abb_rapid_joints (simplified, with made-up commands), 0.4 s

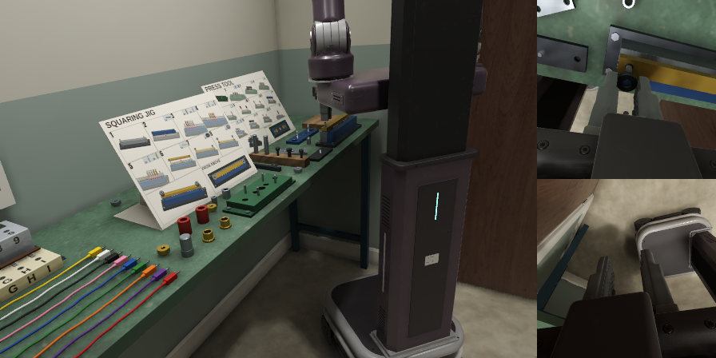R joints 57 13 43 107 1 17 34, 223 -440 953, 0 1 -100, -100 3 0, 31. L joints -20 24 31 120 0 5 66, 315 95 930, 0 0 -100, 72 -69 0, 21. Torso joints 790. Base. Camera -996 664 1263, 90 -22 -37, -27 -96 -8
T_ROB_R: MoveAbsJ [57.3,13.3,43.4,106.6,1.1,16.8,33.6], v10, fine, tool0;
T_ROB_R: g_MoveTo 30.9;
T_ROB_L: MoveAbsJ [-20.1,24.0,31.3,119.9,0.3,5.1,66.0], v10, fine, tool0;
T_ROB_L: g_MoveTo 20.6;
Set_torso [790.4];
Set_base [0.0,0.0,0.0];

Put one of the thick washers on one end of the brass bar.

T_ROB_L: MoveAbsJ [-19.7,24.4,37.0,115.2,11.1,3.2,54.9], v60, fine, tool0;
T_ROB_L: g_MoveTo 9.7;
